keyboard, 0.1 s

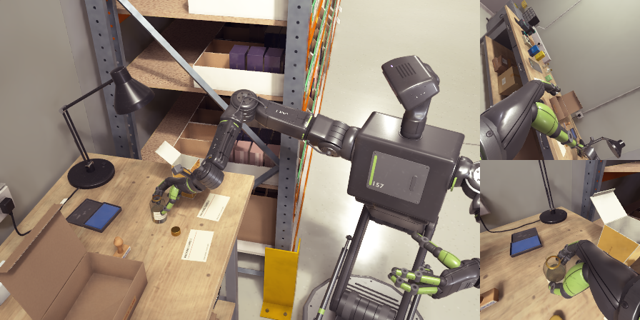R -264 987 1101, -57 76 -31, -46 2 89, 46, tips 15 15 124, 24 77 126, 6 75 126, -10 40 66, -21 39 60. L 337 712 638, -81 -9 57, 58 -6 81, 96, tips 15 12 123, 24 -105 124, 6 -106 125, -10 -40 66, -22 -39 60. Camera 1045, 0 59 81, 100 1 0

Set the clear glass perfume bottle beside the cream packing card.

R> d1 r10 s1 q2 x17 thumb 1 12 -3 index -1 -5 -1 middle 0 -5 -2 ring 0 0 -2 little 0 0 -3
